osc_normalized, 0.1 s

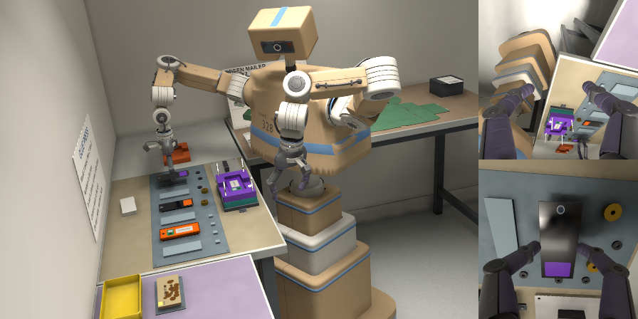R 350 -362 45, 1 0 -100, -48 -88 0, 49, tips 0 -32 146, 0 33 146. L 372 294 182, -6 -24 -97, 97 -23 0, 68, tips 0 43 146, 0 -42 147. Base. Camera 1211 1198 810, -56 -73 -39, -76 64 -12

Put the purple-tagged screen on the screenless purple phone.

[-0.033, 0.115, 0.091, 0.001, -0.005, 0.171, 0.45, 0.000, 0.000, 0.000, 0.000, 0.000, 0.000, 0.000, 0.000, 0.000, 0.000, 0.000, 0.000, -0.08, 0.000, 0.000, 0.000, 0.000, 0.000, 0.000, 0.000, 0.000, 0.000]
